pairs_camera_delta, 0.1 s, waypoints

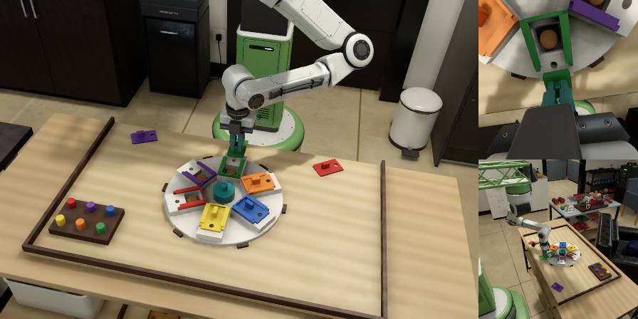R -6 -41 1410, -3 74 67, -98 -16 14, 11. Base. Camera 986, 3 -74 -67

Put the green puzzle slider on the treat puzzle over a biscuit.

position x=+0 y=+4 z=-2 grip=-11 | base forward=+0 left=+0 turn_left=+0.0
